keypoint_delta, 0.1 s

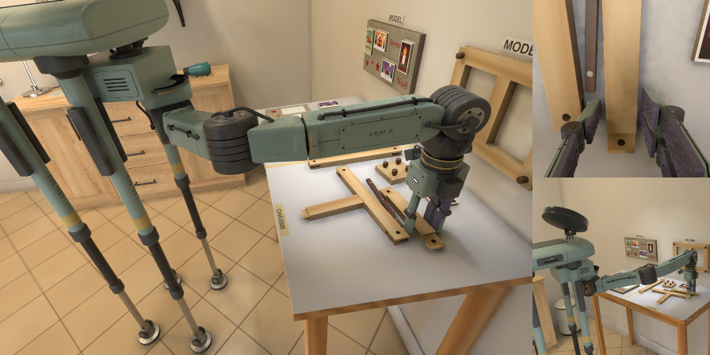R 282 452 430, 0 100 1, 98 0 19, 42. Base. Camera 478, -6 58 81, 99 10 0

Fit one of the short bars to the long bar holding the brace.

R500504499500500500500500500
